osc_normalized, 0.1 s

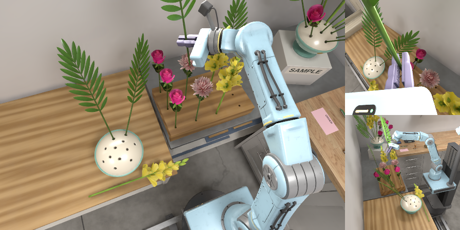R 656 96 1321, 63 67 -40, 75 -66 8, 5. Base. Camera 269 315 1793, 34 -20 -92, -36 -93 7

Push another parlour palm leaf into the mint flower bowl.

[-0.021, 0.138, -0.070, -0.014, 0.003, 0.028, 0.81, 0.000, 0.000, 0.000]
